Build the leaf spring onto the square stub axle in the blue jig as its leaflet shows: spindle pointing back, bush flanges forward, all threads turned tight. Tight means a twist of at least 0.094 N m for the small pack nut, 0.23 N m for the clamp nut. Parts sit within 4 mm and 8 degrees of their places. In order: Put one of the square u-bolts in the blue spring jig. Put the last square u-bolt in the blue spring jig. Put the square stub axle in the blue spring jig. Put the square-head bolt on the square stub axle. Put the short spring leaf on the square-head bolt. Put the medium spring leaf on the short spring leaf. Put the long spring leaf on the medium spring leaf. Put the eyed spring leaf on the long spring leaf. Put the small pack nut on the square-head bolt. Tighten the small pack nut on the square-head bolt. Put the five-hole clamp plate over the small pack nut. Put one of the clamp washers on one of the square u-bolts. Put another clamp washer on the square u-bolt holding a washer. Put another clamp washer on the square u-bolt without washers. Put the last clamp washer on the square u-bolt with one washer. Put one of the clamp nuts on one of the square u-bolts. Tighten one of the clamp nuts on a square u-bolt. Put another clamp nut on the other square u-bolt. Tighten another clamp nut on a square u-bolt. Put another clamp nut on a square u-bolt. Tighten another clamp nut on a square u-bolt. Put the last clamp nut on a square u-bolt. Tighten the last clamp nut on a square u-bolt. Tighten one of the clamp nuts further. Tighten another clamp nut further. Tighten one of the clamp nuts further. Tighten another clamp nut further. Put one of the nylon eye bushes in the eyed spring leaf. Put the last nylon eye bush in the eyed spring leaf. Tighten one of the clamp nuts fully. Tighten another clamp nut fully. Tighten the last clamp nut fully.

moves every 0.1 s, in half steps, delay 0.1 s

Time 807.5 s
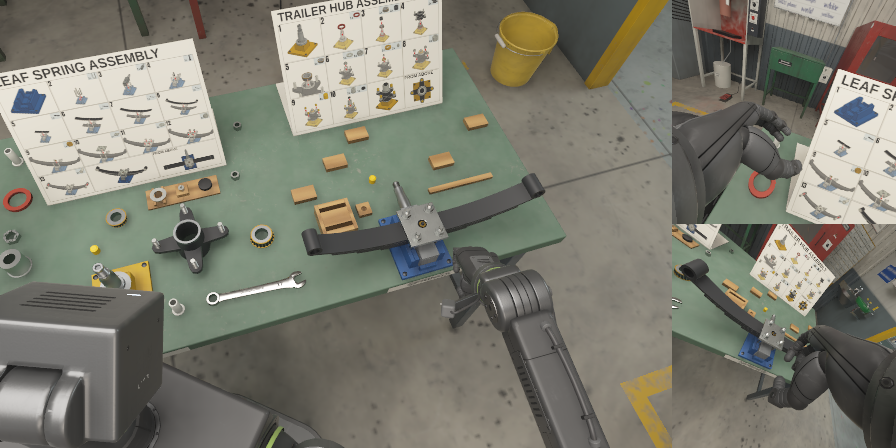C561 R557689327500600500495500600013t514521590i514558592m506536562r492534555l482533550e573654231 L325706395553557563577500436036t513485604i520437605m505437605r492466556l482467550e325658282

L438586583
L449588589
L464586587
L478580583
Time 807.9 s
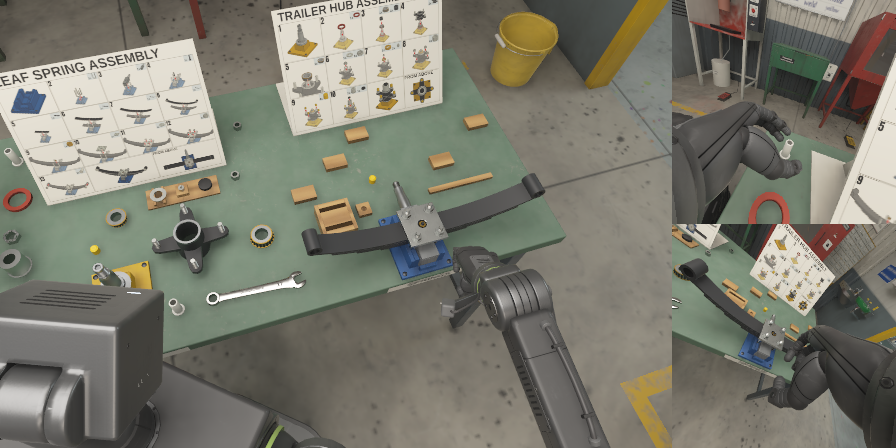C561 R557689327500600500495500600013t514521590i514558592m506536562r492534555l482533550e573654231 L314721410553557563577500436036t513485604i520437606m505437605r492466556l482467550e327656308

L491566568
L498548552
L502528534
L500516519
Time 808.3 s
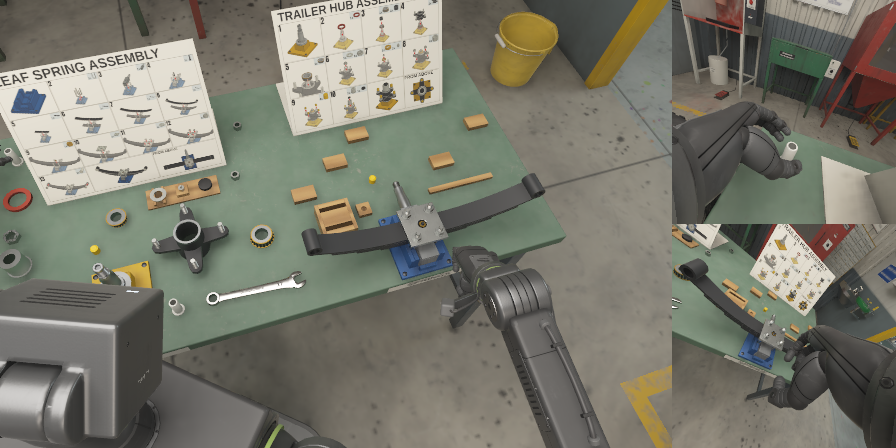C561 R557689327500600500495500600013t514521590i514558592m506536562r492534555l482533550e573654230 L311733422553557563577500436036t513485604i520437606m505437605r492466556l482467550e335668325

L501508509
hold
hold
L500498500
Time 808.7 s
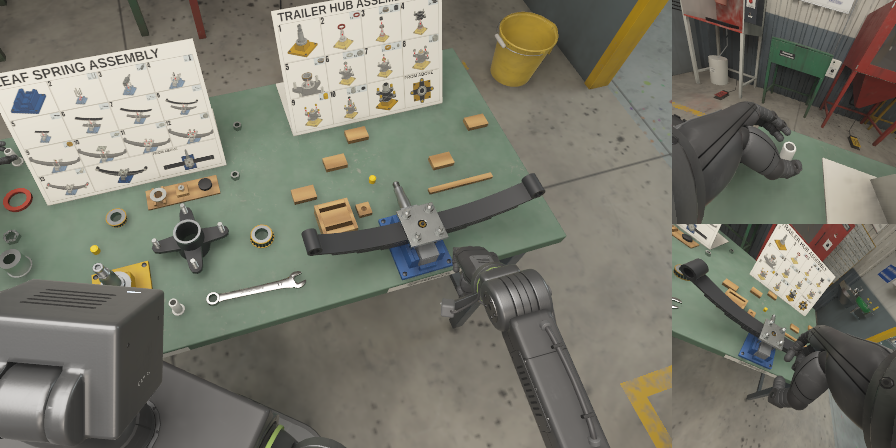C561 R557689327500600500495500600013t514521590i514558592m506536562r492534555l482533550e573654230 L311736425552557563577500436036t513485604i520437606m505437605r492466556l482467550e337672329

hold
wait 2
L501512498
L501526498
L501536498501502498500
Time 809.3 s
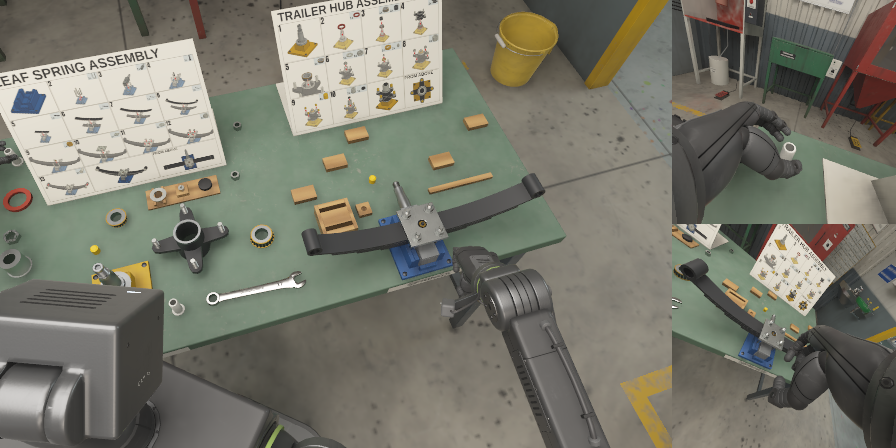C561 R557689327500600500495500600013t514521590i514558592m506536562r492534555l482533550e573654230 L311736426552558563577500436036t513485604i520437606m505437605r492466556l482467550e338672329

L501532498
L501520498
L501508498
hold
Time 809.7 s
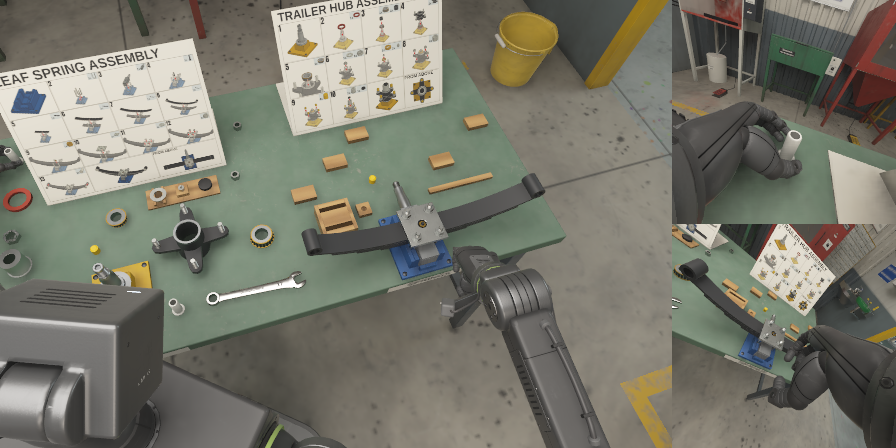C561 R557689327500600500495500600013t514521590i514558592m506536562r492534555l482533550e573654230 L311742426553557563576500436036t513485604i520437606m505437605r492466556l482467550e341678332

Lt500497500i500503500m500503500
Lt500495500i500506500m500505500
Lm500505500
Lt500496500i500506500m500505500
